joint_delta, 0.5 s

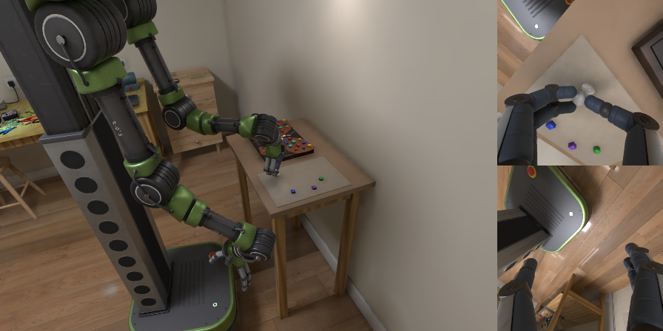R joints 17 0 57 15 -112 24, 257 -248 631, -29 8 -95, 73 -63 -28, 126, tips 0 -75 146, 12 74 147, -12 74 147. L joints -33 8 86 -38 -91 -95, 484 36 814, -2 -3 -100, 59 81 -3, 10, tips 0 14 129, 12 -13 131, -12 -12 130. Torso joints 675. Base. Camera 329 -868 1505, 5 81 -58, 99 -12 -9

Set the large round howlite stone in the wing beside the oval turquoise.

R500500499500500500500 L656409637534551346497t500499499i500502499m500501499 B500500500
